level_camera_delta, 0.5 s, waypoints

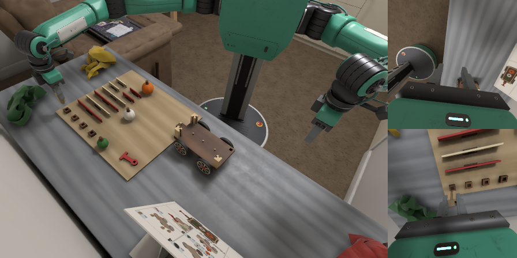R -477 624 648, 0 100 -1, 76 -1 -65, 19. L 376 494 401, -2 100 0, -66 -1 -75, 46. Camera 724, 5 78 63, 100 -6 0

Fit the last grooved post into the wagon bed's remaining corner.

R575438477500458500481 L501500500500500500500
